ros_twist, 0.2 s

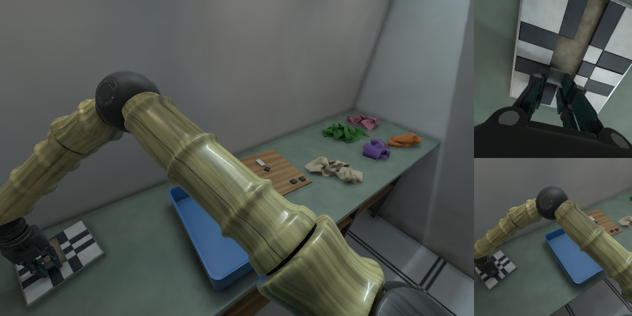R 720 260 52, 0 0 -100, 26 -96 0, 25. Base. Camera 122 -50 706, 66 -46 -60, -57 -82 0

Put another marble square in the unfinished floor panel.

twist: {linear: {x: -0.002, y: 0.002, z: -0.009}, angular: {x: -0.02, y: -0.04, z: -0.04}}
gripper: {position: 0.019}
cmd_vel: {linear: {x: 0.000, y: 0.000}, angular: {z: 0.00}}
